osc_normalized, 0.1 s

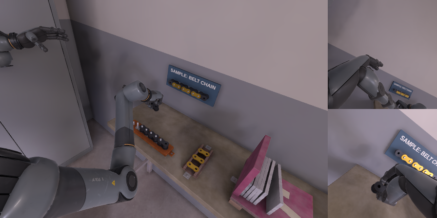R 693 -322 86, 26 -5 -96, 82 -52 25, 15, tips 16 30 123, 25 61 124, 6 61 124, -13 42 57. L 628 126 365, -3 -98 -19, -92 10 -39, 96, tips 17 13 122, 29 -106 123, 6 -107 125, -18 -107 121. Base. Camera 33 -461 568, 80 10 -60, 20 -97 10

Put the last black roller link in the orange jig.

[-0.105, 0.049, 0.028, -0.002, -0.045, 0.008, 1.00, 0.000, 0.000, 0.000, 0.000, 0.000, 0.000, 0.000, 0.000, 0.000, 0.000, 0.000, 0.000, 0.000, 0.000, 0.000, 0.000, 0.000, 0.000, -1.00, 0.000, 0.000, 0.000, 0.000, 0.000, 0.000, 0.000, 0.000, 0.000, 0.000, 0.000, 0.000, 0.000, 0.000, 0.000]
